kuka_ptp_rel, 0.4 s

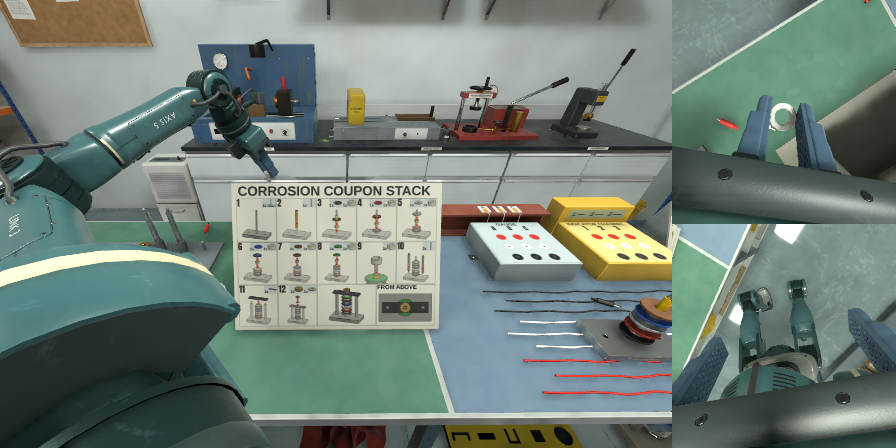R joints 132 30 -81 93 -48 115 -104, 335 -110 449, 0 0 -100, 0 -100 0, 110. L joints 81 94 -64 84 -87 80 -10, 426 607 242, 47 0 -88, -1 -100 0, 23. Torso joints 395. Base. Head 44 34. Camera 93 61 501, 60 57 -56, 69 -72 0

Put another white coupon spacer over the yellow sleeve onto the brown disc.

L: PTP_REL {A1 0.77, A2 -12.36, A3 2.38, A4 -0.43, A5 -5.31, A6 3.53, A7 5.87}
L: GRIP(13.9)
